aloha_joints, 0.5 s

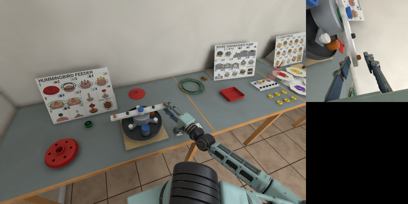R joints 122 106 58 135 79 8 -113, 471 -128 161, 96 29 -3, 3 1 100, 46. Torso joints 439. Base. Camera -3 110 727, 67 -22 -71, -31 -95 0
[2.134, 1.855, 1.011, 2.358, 1.383, 0.143, -1.979, 0.33, 0.439, 0.000, 0.000, 0.000]

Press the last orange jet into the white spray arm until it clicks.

[2.289, 1.892, 1.156, 2.469, 1.344, -0.198, -1.860, 0.33, 0.438, 0.000, 0.000, 0.000]
